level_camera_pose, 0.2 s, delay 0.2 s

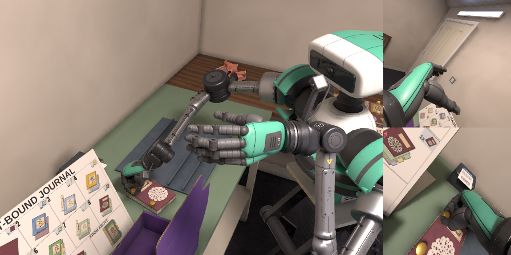R -154 936 969, 0 100 -1, -95 0 31, 5, tips 16 32 124, 16 60 126, 6 44 66, -10 42 59, -21 41 53. L 51 370 563, -89 11 44, 45 22 86, 96, tips 15 12 123, 21 -106 124, 4 -106 125, -13 -107 122, -28 -104 102. Base. Camera 979, 3 56 83, 100 -6 0
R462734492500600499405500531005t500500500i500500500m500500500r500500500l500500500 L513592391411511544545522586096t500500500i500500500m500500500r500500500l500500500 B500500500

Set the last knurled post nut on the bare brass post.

R461734493500600500426500567000t500505499i501494498r500500499
